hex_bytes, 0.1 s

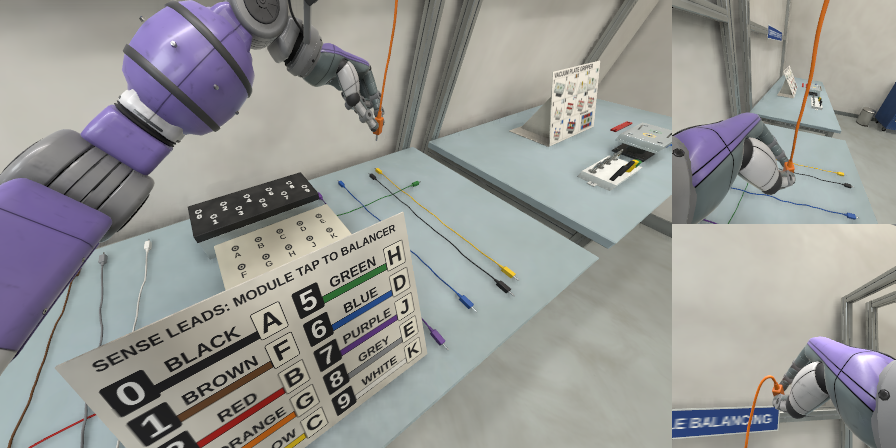R 114 -291 437, -64 59 49, 1 -64 77, 1, tips 15 35 124, 16 58 125, 7 45 63, -10 43 56. L 69 162 409, 54 77 -35, -55 1 -84, 1, tips 15 -35 124, 16 -57 125, 7 -45 63, -10 -42 56. Base. Head 0 46. Camera 509, 0 72 70, 100 0 0

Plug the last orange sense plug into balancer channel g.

78479984182D7E5853FFF80080080080080080080080080080080080072C8507928897FA75CFFF800800800800800800800800800800800800800800800800800
